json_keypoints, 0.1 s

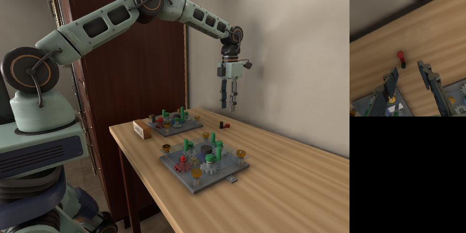R 681 -77 115, -1 -1 -100, -23 -97 1, 50. Base. Camera 61 -583 332, 52 79 -32, 82 -56 -4
{"arm": {"points": [681.8, -75.5, 234.6, 688.7, -43.2, 114.1, 672.7, -110.9, 115.1]}, "base": [0.0, 0.0, 0.000]}

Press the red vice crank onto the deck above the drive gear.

{"arm": {"points": [702.1, -62.6, 206.6, 709.6, -29.8, 86.2, 695.3, -97.9, 86.9]}, "base": [0.0, 0.1, 0.000]}
